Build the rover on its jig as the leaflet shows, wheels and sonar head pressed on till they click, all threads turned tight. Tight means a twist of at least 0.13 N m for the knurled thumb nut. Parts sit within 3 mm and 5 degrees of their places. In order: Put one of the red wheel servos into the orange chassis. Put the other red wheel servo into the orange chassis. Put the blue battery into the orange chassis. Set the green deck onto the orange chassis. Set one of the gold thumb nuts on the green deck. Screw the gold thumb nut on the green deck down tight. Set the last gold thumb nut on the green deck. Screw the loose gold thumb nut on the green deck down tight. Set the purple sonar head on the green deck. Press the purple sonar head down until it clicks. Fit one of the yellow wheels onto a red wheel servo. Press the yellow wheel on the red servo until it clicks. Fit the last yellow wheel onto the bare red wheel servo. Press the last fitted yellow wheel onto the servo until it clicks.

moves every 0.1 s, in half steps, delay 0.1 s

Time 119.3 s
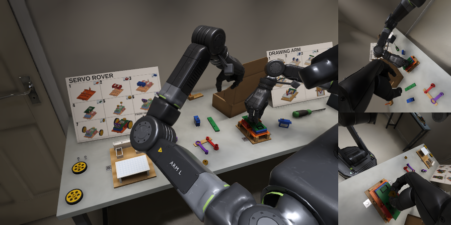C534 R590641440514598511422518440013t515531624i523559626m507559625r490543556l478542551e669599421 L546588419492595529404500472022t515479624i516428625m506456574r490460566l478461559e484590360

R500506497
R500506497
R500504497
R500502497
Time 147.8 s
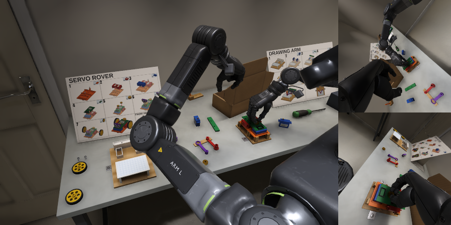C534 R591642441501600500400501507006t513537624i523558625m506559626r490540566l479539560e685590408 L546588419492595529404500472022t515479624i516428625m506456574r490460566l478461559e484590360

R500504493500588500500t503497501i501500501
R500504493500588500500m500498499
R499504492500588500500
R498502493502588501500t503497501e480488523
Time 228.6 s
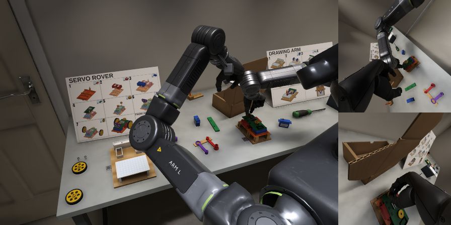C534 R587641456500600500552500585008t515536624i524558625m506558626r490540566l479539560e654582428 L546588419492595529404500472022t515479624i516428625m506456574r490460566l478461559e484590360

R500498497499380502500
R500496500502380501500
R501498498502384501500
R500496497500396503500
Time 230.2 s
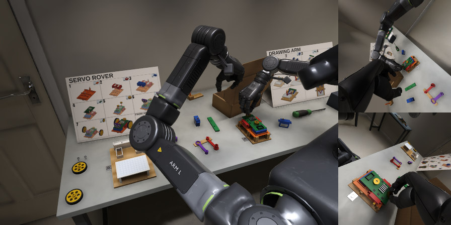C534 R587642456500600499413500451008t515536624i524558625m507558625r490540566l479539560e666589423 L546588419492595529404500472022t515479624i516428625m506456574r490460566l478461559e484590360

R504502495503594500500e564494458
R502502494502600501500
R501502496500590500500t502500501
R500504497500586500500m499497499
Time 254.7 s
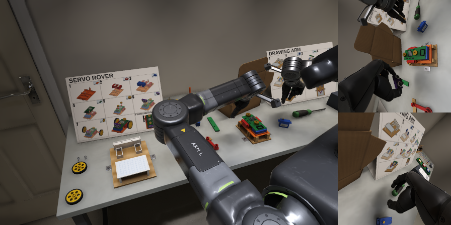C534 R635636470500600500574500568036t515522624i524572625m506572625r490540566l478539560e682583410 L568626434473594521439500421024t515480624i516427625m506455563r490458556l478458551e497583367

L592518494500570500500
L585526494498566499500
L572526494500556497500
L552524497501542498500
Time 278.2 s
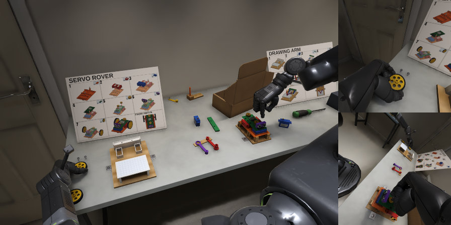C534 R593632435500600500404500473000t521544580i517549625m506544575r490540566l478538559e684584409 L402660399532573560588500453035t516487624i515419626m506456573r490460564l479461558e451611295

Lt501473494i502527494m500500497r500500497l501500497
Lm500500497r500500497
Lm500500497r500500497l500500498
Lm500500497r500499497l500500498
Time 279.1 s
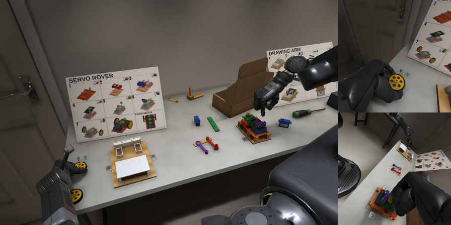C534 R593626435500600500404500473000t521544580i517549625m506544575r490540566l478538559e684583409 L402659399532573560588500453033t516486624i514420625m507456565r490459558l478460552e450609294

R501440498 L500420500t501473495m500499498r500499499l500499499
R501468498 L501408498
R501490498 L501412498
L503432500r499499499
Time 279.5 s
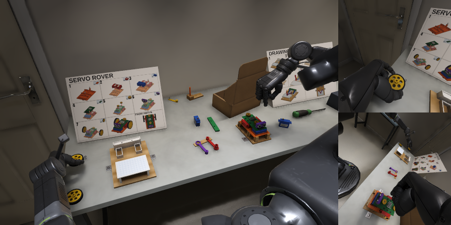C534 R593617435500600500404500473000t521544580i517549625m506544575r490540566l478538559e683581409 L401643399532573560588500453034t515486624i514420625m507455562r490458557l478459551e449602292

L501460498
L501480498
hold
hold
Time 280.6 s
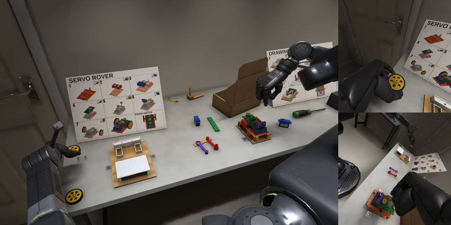C534 R594617435500600500404500473000t521544580i517549625m506544575r490540566l478538559e683581409 L401636399532573560588500453034t515487624i514420625m507455562r490458556l478459551e449601292

hold
B500493500
B500482500
B499469500
B499458500
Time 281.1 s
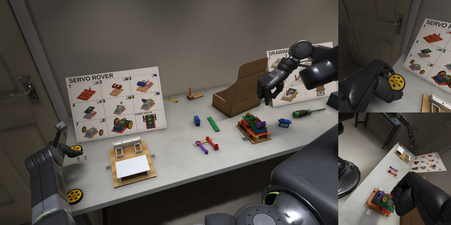C534 R598617438500600500404500473000t521544580i517549625m506544575r490540566l478538559e689581412 L406637402533573560588500453034t515486624i514420625m507455562r490458556l478459551e455601295

B499449500
B499442500
B499439500
B499439500
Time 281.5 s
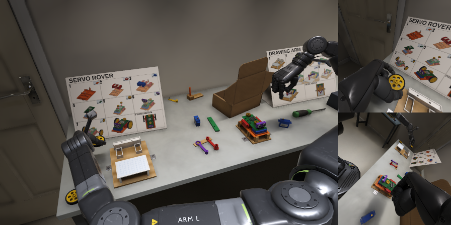C534 R620617451500600500404500473000t521544580i517549625m506544575r490540566l478538559e710581425 L428636415532573560588500453034t515487624i514420625m507455562r490458556l478459551e476601307

B499443500
B499448500
B500456500
B500467500
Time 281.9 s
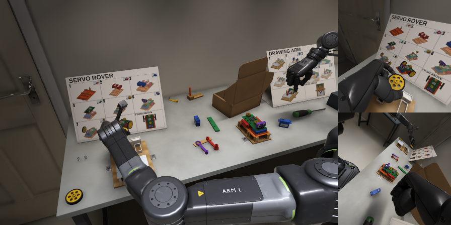C534 R641618463500600500404499473000t521544580i517549625m506544575r490540566l478538559e729581436 L448636427532573560588500453034t515487624i514420625m507455562r490458556l478459551e495601319

B500478500
hold
hold
hold
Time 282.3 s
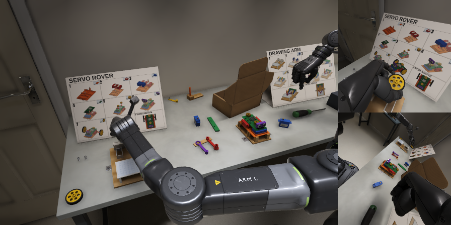C534 R645617465500600500404500473000t521544580i517549625m506544575r490540566l478538559e734581439 L453636430532573560588500453034t515487624i514420625m507455562r490458556l478459551e500601322

hold
hold
hold
hold
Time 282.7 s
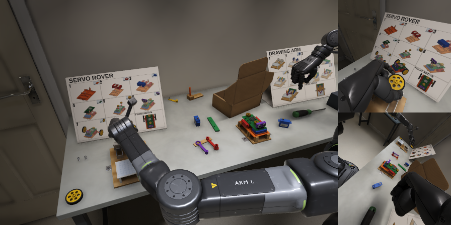C534 R644617465500600500404500473000t521544580i517549625m506544575r490540566l478538559e734581439 L452636429532573560588500453034t515487624i514420625m507455562r490458556l478459551e500601322

hold
hold
L514496501496504502500t500473494i504527494r500499500l500499500
L534494505489508504500
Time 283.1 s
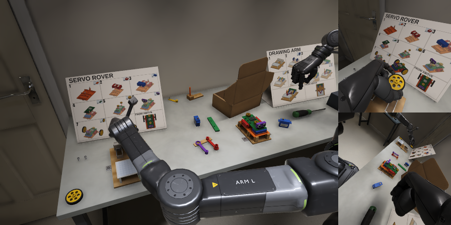C534 R644617465500600500404500473000t521544580i517549625m506544575r490540566l478538559e734581439 L453636429533574559588500452034t515486624i514420625m507455562r490457556l478458551e500600322

L560490510478514509500
L585488514472522511500
L606484520465528516500t503473495
L617486521461530518500
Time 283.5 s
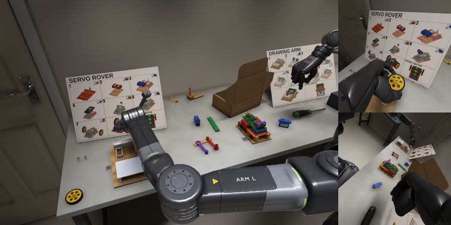C534 R644617465500600500404500473000t521544580i517549625m506544575r490540566l478538559e734581439 L469635432533585540580497440034t512486624i516420625m507455562r490457556l478458551e500597324

L623488523460530520500t504473495e501466548
L628490524459532521500e505464556
L626492522460532523500e509466572
L626494522462532524500e514470578
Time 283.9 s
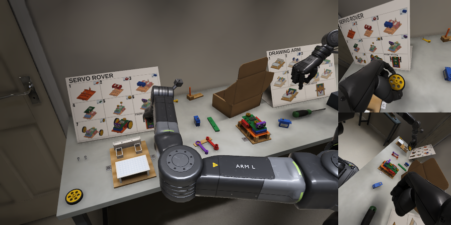C534 R644617465500600500404500473000t521544580i517549625m506544575r490540566l478538559e734581439 L494634436524597507567489426034t513487624i516420625m507455562r490457556l478458551e501590335

L627496521462530527500t504473495e520470586
L627496521464530528500e529468595
L630498521465532529500e538466599
L628500519469532531500e549468605
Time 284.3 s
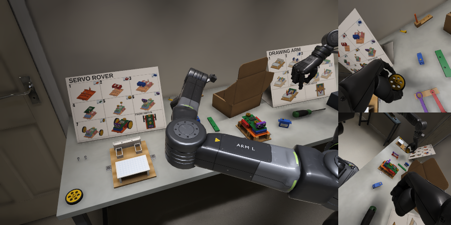C534 R645617465500600500404500473000t521544580i517549625m506544575r490540566l478538559e734581439 L519634439503598479553480417034t515487624i516420625m507455562r490457556l478458551e506584353

L628500519470532533500e560466606
L627504518470532533500
L628508516471532535500
L625514517475530536500
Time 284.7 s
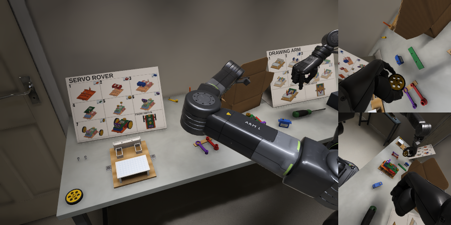C534 R645617465500600500404500473000t521544580i517549625m506544575r490540566l478538559e734581439 L544634443474588461539473412034t515487624i516420625m507455562r490457556l478458551e520578375

L626520515477530538500t504472495i502526495
L620524513479528537500e620494590
L606526510483526532500e610508573
L584524508486522525500e589530555
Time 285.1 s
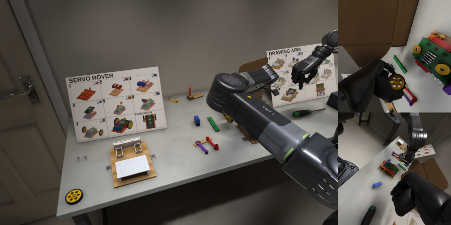C534 R645617465500600500404500473000t521544580i517549625m506544575r490540566l478538559e734581439 L567639446444571457529468410034t517486624i515420626m507455562r490457556l478458551e543577394

L555524504491514516500e556544535
L529520502496508509500e534536521
L511514498e511530508
L502508497e502524504
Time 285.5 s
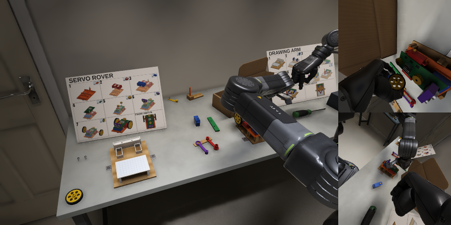C534 R645617465500600500404500473000t521544580i517549625m506544575r490540566l478538559e734581439 L575643447436564458525466409034t517486625i515420626m507455562r490457556l478458551e550585398

hold
Lt501473494i502527494
hold
hold
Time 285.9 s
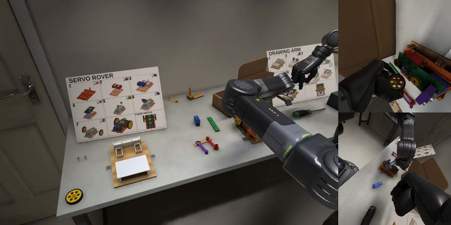C534 R645617465500600500404500473000t521544580i517549625m506544575r490540566l478538559e734581439 L575643447436564458525466409034t517486624i514420625m507455562r490457556l478458551e550587399

hold
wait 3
Lt500473494
L497498498
hold
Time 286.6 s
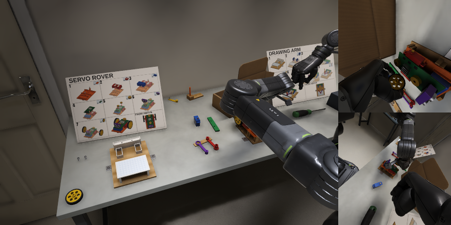C534 R645617465500600500404500473000t521544580i517549625m506544575r490540566l478538559e734581439 L575643447436564458525466409034t516486624i514420625m507455562r490457556l478458551e550587399

L498500496
hold
L500498497
hold
L500500497500502500500
L502508497500506497500e494516498
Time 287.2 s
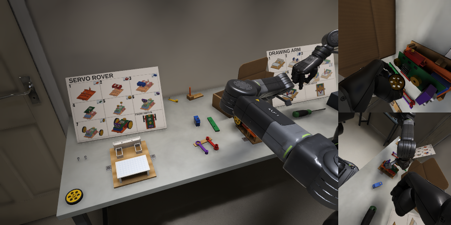C534 R645617465500600500404500473000t521544580i517549625m506544575r490540566l478538559e734581439 L574644447436564458525466409034t516486624i514420625m507455562r490457556l478458551e550587398

L504518498501512496500t500473494e488530496
L506530499502520491500e480540493
L506530499502522491500e479538492
L504524498502518494500
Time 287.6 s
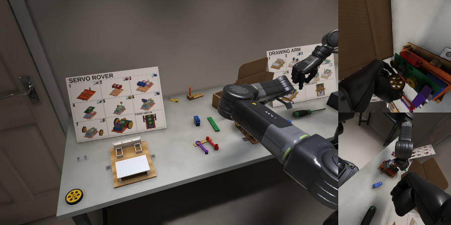C534 R645617465500600500404500473000t521544580i517549625m506544575r490540566l478538559e734581439 L575649448435567465514466407034t515486624i514420625m507455562r490457556l478458551e546594397

L506512499502510497500
L507504500e503514500
L508502499e506516502
L507500498
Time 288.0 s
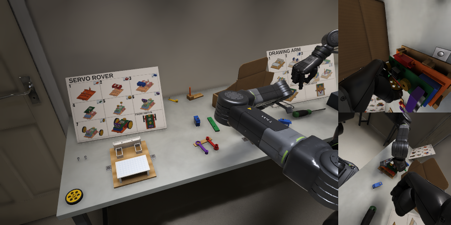C534 R645617465500600500404500473000t521544580i517549625m506544575r490540566l478538559e734581439 L576651448434569470507466406034t514486624i514420625m507455562r490457556l478458551e545597397

L507498498
L506496499
L505496496
hold
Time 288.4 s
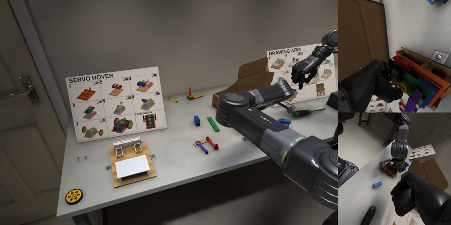C534 R645617465500600500404500473000t521544580i517549625m506544575r490540566l478538559e734581439 L578651449434569470508466406034t514486624i514420625m507455562r490457556l478458551e546597397

L505496494
L504496491
L504496491500496500500
L504496495499486504500
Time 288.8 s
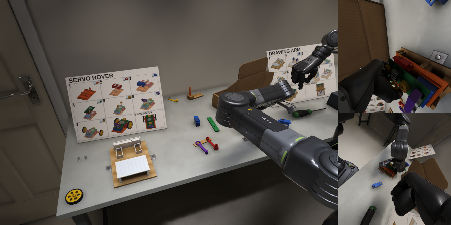C534 R645617465500600500404500473000t521544580i517549625m506544575r490540566l478538559e734581439 L578651448434569469508466406033t514485624i513419625m507455562r490457556l478458551e546597397

L505498496497476508500
L504498498497474510500
L503498500498480506500t502475495
L502498501500494503500
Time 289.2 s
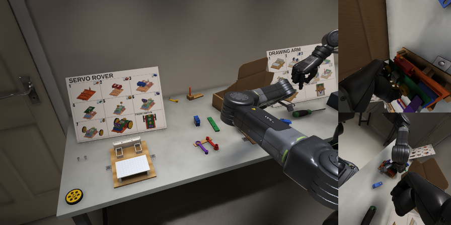C534 R645617465500600500404500473000t521544580i517549625m506544575r490540566l478538559e734581439 L579651448436564458525466409033t514485624i514418625m507455562r490457556l478458551e553598400

L503498500501504498500
L501498498
hold
hold
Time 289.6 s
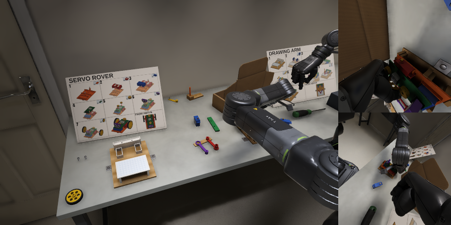C534 R645617465500600500404500473000t521544580i517549625m506544575r490540566l478538559e734581439 L579651448436565458524466409033t514485624i514419625m507455562r490457556l478458551e553598400

L501498498500500500500
Lt502481497i504522497
Lt500493500i501507500
Lt500501500i499500500
Lt500501500i499499500
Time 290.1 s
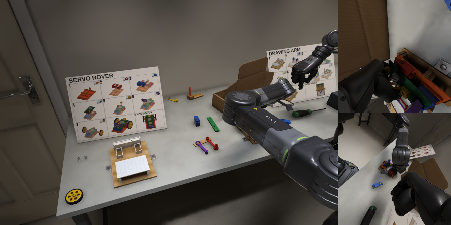C534 R645617465500600500404500473000t521544580i517549625m506544575r490540566l478538559e734581439 L579651448436565458525465409035t513487624i514418625m507455562r490457556l478458551e553598400

Lt500501500i500498500
Lt500502500i500498500
Lt501507500i501495500m500500502r500501501l500501501
Lt501508500i501493500m500503505r500500503l501502504
L497498498t501506500i501496500m500500507r500502506l501501503
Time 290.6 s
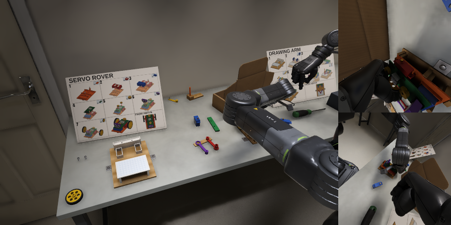C534 R645617465500600500404500473000t521544580i517549625m506544575r490540566l478538559e734581439 L579651448436565458524466409043t514492624i514413625m507455563r490458557l478458552e553598400

Lt501502500i501500500m500502509r500501503l501502505
L497496498m499499511r500503504l500500503
L500492497m500500505r500502504l500500503
L500484497m500499501l500500502
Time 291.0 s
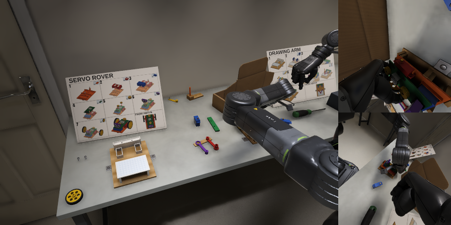C534 R645617465500600500404500473000t521544580i517549625m506544575r490540566l478538559e734581439 L579651448436565458524465409046t515495624i515411625m506457575r490460562l478460557e552598400

L498470496
L497456498t500502500i500499500r500499501
L497444498r500499501l501500501
L498442496t500501500
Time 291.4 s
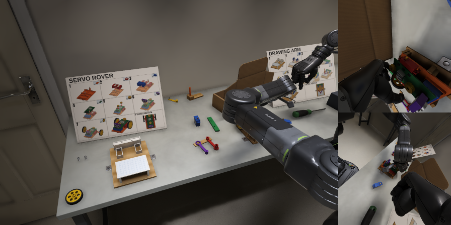C534 R645617465500600500404500473000t521544580i517549625m506544575r490540566l478538559e734581439 L578645448436565458524466409047t515496624i515411625m506456575r490460565l478460558e552594400

L498450496i500499500l501501501
L498464496e503474500
L500480497
hold
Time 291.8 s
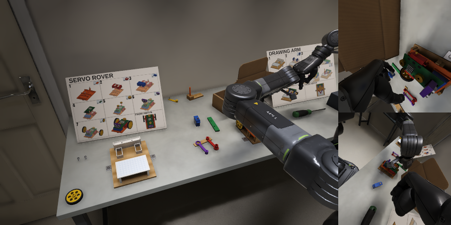C534 R645617465500600500404500473000t521544580i517549625m506544575r490540566l478538559e734581439 L578636448436565458524466409049t515497624i515410625m506456575r490460566l479461560e551589399

hold
L498498499
hold
hold
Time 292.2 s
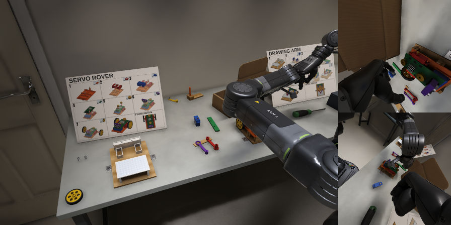C534 R645617465500600500404500473000t521544580i517549625m506544575r490540566l478538559e734581439 L578636448436565458524465409049t515497624i515410625m506456575r490460566l479461560e552589399

hold
Lt505498501i500497499m500500501
Lt531480500i502482496m499501515r500501505l500500501
Lt552455487i506468489m497471545r498491535l500500514
Lt550433468i508460481m497418543r494449554l492479540
Lt518425455i509468479m499399512r492405531l482436537
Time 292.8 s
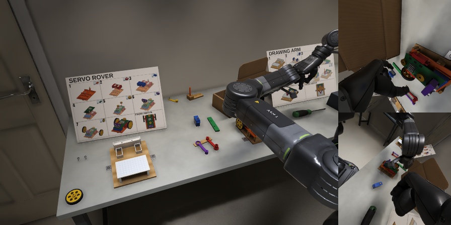C534 R645617465500600500404500473000t521544580i517549625m506544575r490540566l478538559e734581439 L578636448436565458524465409038t558467620i519385618m504444610r490459590l479462569e552589399

Lt489441460m501425485r493412500l481423512
Lt479465477r499451482l488440485
Lt490490494i500502502m500493495l497476485
Lt496506506i494523518m499520512r502506504
